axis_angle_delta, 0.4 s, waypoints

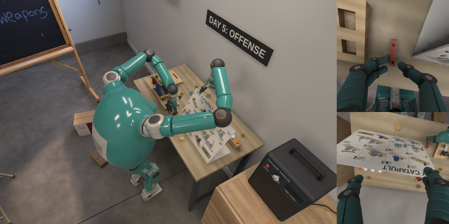R 453 -239 339, 0 0 -100, 0 100 0, 126, tips 0 -75 146, 12 74 147, -12 74 147. L 360 14 47, -1 1 -100, -5 -100 -1, 21, tips 0 19 145, 12 -18 146, -12 -18 146. Base. Camera -309 -760 1204, 42 51 -75, 77 -64 -1

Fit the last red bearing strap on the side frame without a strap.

right position: 0.0 0.0 0.0; middle: 0.0 0.0 0.0
left position: 0.1 0.0 -3.2; rotation: -0.05 0.36 0.93 0.1; gripper: 2.5; thumb: 0.0 0.2 0.0; index: 0.0 -0.2 0.0; middle: 0.0 -0.2 0.0
base: 0.0 0.0 0.0
